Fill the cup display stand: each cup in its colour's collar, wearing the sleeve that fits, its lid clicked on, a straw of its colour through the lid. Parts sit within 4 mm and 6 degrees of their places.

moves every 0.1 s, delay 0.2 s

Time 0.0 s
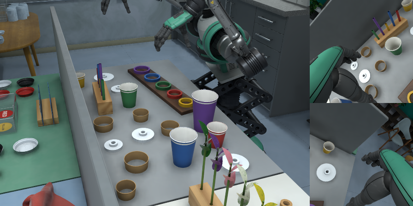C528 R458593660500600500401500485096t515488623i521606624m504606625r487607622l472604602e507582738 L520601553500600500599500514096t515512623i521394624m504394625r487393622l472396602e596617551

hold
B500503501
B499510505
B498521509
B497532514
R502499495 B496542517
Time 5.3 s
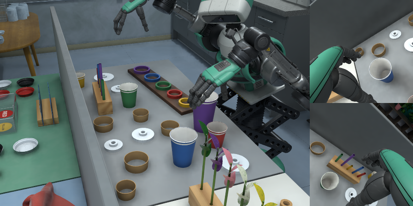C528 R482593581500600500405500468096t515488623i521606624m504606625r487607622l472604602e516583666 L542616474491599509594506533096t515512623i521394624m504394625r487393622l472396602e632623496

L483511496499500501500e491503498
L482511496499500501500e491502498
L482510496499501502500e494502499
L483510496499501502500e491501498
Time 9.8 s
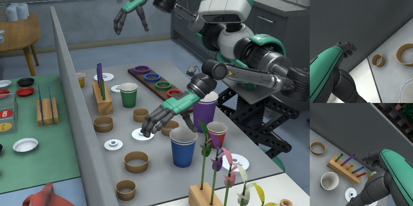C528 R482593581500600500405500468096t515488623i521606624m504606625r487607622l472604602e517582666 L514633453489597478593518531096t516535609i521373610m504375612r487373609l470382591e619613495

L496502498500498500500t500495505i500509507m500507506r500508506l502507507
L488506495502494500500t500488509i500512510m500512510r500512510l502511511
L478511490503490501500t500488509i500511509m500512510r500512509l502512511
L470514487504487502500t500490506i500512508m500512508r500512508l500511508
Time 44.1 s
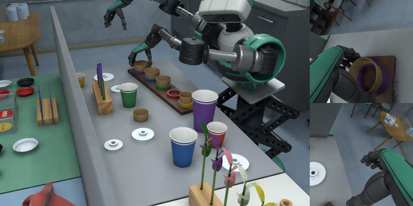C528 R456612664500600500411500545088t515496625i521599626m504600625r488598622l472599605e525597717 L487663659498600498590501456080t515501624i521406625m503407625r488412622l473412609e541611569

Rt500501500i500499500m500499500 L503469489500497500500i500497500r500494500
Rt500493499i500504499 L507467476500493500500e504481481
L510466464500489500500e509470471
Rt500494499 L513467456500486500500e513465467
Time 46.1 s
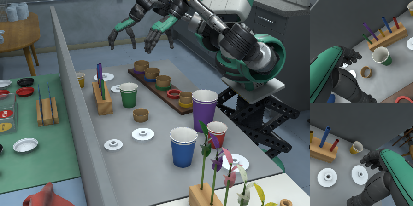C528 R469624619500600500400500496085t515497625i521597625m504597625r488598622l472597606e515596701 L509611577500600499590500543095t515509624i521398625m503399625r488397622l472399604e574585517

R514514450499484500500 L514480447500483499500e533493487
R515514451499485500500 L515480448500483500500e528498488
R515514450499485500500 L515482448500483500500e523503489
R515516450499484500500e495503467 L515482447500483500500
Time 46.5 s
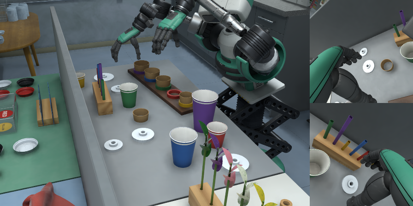C528 R474631598500600501404501474085t515497625i521597625m504597625r488598622l472597606e511597688 L515603555500600500578500563095t515509624i521398625m503399625r488397622l472399604e586584510

R514517451499484500500 L515483447500483500500
R514517452499485501500 L515485449500484500500
R514519452500485501500 L514489453500485500500
R514521452500485500500 L511494463499488500500
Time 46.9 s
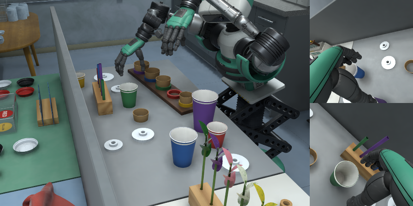C528 R481637577501600500412501453085t515497625i521597625m504597625r488598622l472597606e509599675 L521595534500600500561500579095t515509624i521398625m503399625r488397622l472399604e595586506

R514523454499485500500 L507500475499491500500
R513526457499486500500 L503502488
R511528462499488500500 L501501496
R507527473499491500500
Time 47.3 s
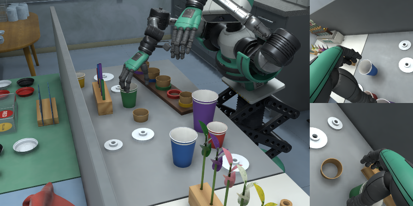C528 R487646557500600501424501435085t515497625i521597625m504597625r488598622l472597606e509604659 L526593518500600500546500589095t515509624i521398625m503399625r488397622l472399604e603585504

R504523485499495501500
R501513494
R500505499
R500500500500500500500
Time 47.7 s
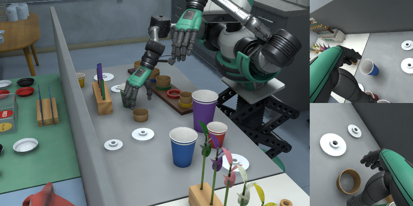C528 R490656545500600500434500425085t515497625i521597625m504597625r488598622l472597606e510610650 L526593516500600500545500589095t515509624i521398625m503399625r488397622l472399604e603586504

hold
hold
R500507501t500502500i500497500m500497500r500497500l500497501
R499516501t500507500i500492500m500492500r500492500l500492503
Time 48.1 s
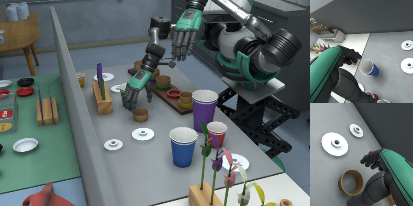C528 R490658545500600500434500425085t515497625i521597625m504597625r488598622l472597606e510610649 L526593516500600500545500589095t515509624i521398625m503399625r488397622l472399604e603586504

R499522500t500511500i500488500m500488500r500488500l500489502
R500521500t500510500i500489500m500489500r500488500l500495501
R501516500t500508500i500495500m500495500r500495500l500498500
R501510500t500499500i500499500m500497500r500497500
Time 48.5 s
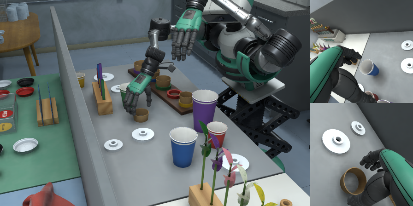C528 R490663545500600500434500425072t515503625i521589625m504590625r488591622l473588610e510613649 L526593517500600500545500589095t515509624i521398625m503399625r488397622l472399604e603586504

R500505500t500501500i500499500m500500499r500496500l500496500
hold
Rt500503500i500498500m500499500r500499500l500500499
Ri500498500
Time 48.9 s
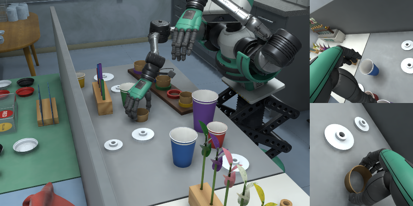C528 R490668545500600500434500425062t515507625i521585625m504584625r488584622l473585610e509615649 L526593517500600500545500589095t515509624i521398625m503399625r488397622l472399604e603586504

Rr500497500l500498500
Rt500502500i500498500
Rt500503500m500498500r500496500l500496500
Ri500498500
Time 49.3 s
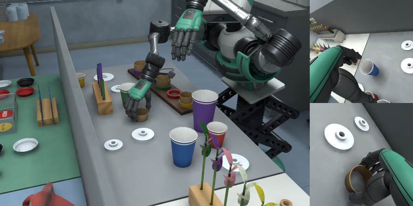C528 R490668545500600500434500425060t515508625i521583625m504584625r488581622l472583609e509615649 L526593516500600500545500589095t515509624i521398625m503399625r488397622l472399604e603586504

hold
Ri500498500r500499500l500499500
Rt500503500
R500498501
R501491501
R502482502500501500500
R507476507500503500500
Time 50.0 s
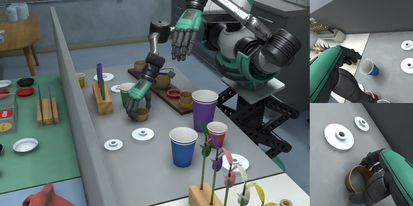C528 R490668545500600500434500425059t515509625i521582625m504583625r488577622l472579609e509615649 L526593516500600500545500589095t515509624i521398625m503399625r488397622l472399604e603586504

R512474513500505500500
R519475523500508500500
R526478531500510500500
R530483536500512500500
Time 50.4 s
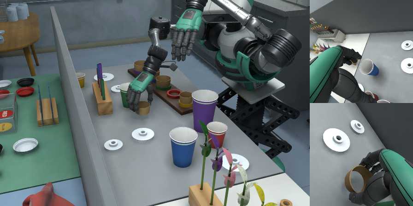C528 R492660548500600500431500428058t515509625i521582626m504583625r488577622l472579609e509610652 L526593516500600500545500589095t515509624i521398625m503399625r488397622l472399604e603586504

R532488538500513500500
R533493539501514499500
R534495540501514499500e501486520
R534497540501514499500
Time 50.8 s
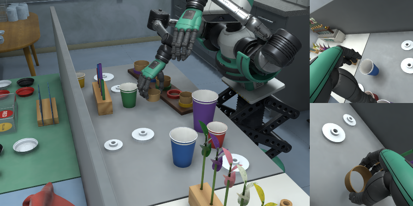C528 R504653561499600499420499440058t515509625i521582626m504583625r488577622l472579609e508604662 L526593517500600500545500589095t515509624i521398625m503399625r488397622l472399604e603586504

R533500539501513500500
R531503536501513500500
R528506532501511499500
R520509523501508499500
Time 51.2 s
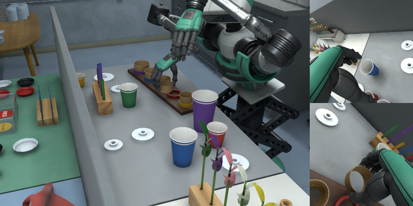C528 R517651578500600499410499457058t515509625i521582626m504583625r488577622l472579609e509599669 L526593516500600500545500589095t515509624i521398625m503399625r488397622l472399604e603586504

R512511514501505499500
R505509506
R502504502
hold
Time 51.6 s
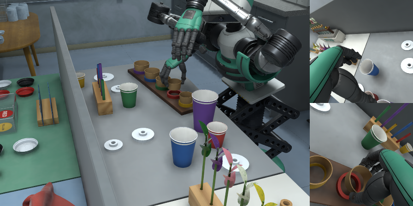C528 R526655588500600499405500468058t515509625i521582626m504583625r488577622l472579609e509599671 L526593517500600500545500589095t515509624i521398625m503399625r488397622l472399604e603586504

hold
R501503499501500501500
R501508498503500501500
R501511498
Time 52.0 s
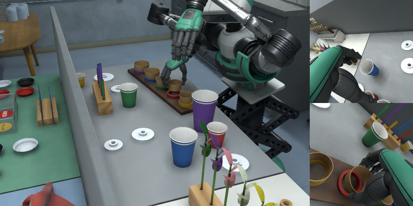C528 R526656588500600500405500468058t515509625i521582626m504583625r488577622l472579609e509599671 L526593517500600500545500589095t515509624i521398625m503399625r488397622l472399604e603586504

R500511499
R500508500
hold
hold
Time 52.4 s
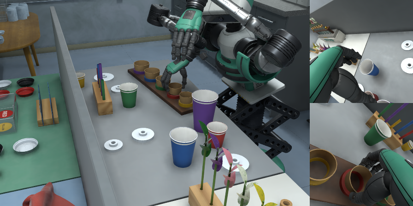C528 R526660588500600503405500468058t515509625i521582626m504583625r488577622l472579609e508600668 L526593516500600500545500589095t515509624i521398625m503399625r488397622l472399604e603586504

hold
R500500500t500502500
Rt500501500i500499500m500499500
Rt500499500i500501500m500501500r500501500l500501500
R500500500t500498500i500502500m500502500r500502500l500502500
R500499500t500497500i500503500m500503500r500503500l500503500
R500497500t500497500i500504500m500504500r500504500l500504500
R499486501t500491500i500510500m500509500r500513500l501509500
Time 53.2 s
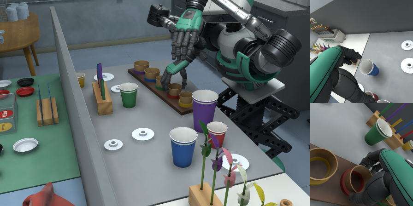C528 R526661587499600503405500468061t515508625i521583626m504584625r488578622l472580609e508600668 L526593516500600500545500589095t515509624i521398625m503399625r488397622l472399604e603586504

R497475501499501500500t500493500m500509500r500515500l500512498
R489467504498505500500m500506500l500508498
R480464507498508500500l500505498
R469468510496512499500r500501500
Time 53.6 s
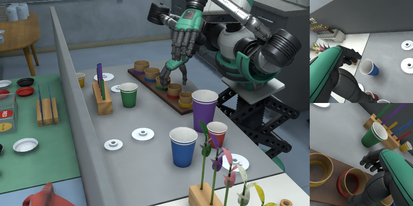C528 R526654588500600502405500469078t515500625i521593626m504593625r488592622l473591608e509598670 L526593516500600500545500589095t515509624i521398625m503399625r488397622l472399604e603586504

R461475512495515499500
R456484515494518499500
R454491515494519500500
R453497515494519500500
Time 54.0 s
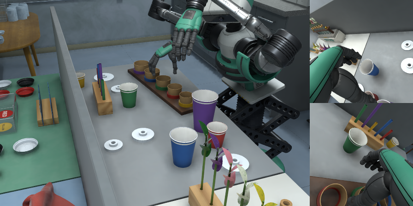C528 R512642592501600496401500487079t515499625i521594626m504594625r488595622l473594607e510596678 L526593517500600500545500589095t515509624i521398625m503399625r488397622l472399604e603586504

R453500515494518501500e501504516
R453501516493518502500
R454501516493519502500
R455502515494519502500
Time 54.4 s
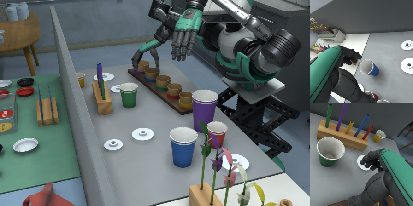C528 R492641598498599487401500514079t515499625i521594626m504594625r488595622l473594607e510598685 L526593516500600500545500589095t515509624i521398625m503399625r488397622l472399604e603586504

R454502515494519503500
R455501514494518503500
R455501515494518503500
R455502515495519504500
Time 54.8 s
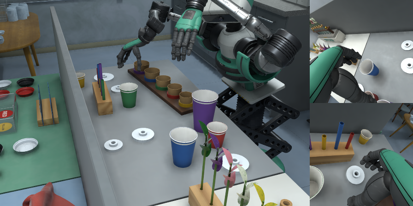C528 R473641604491597479408500540079t515499625i521594626m504594625r488595622l473594607e510601689 L526593516500600500545500589095t515509624i521398625m503399625r488397622l472399604e603586504

R455502514495519504500
R455502513495519505500
R455502514495518505500
R455503514495518506500
